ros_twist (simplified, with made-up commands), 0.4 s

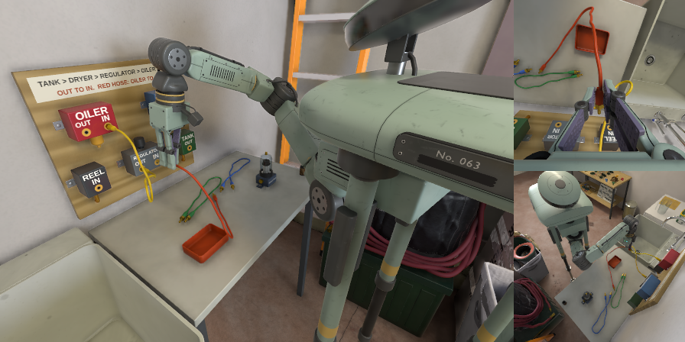R 527 305 289, 8 14 -99, -49 87 8, 13. Base. Camera -76 476 577, 70 -52 -49, -60 -80 -1

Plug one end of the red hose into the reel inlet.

twist: {linear: {x: 0.060, y: 0.212, z: 0.067}, angular: {x: 0.04, y: 0.05, z: -0.37}}
gripper: {position: 0.000}
cmd_vel: {linear: {x: 0.000, y: 0.000}, angular: {z: 0.000}}
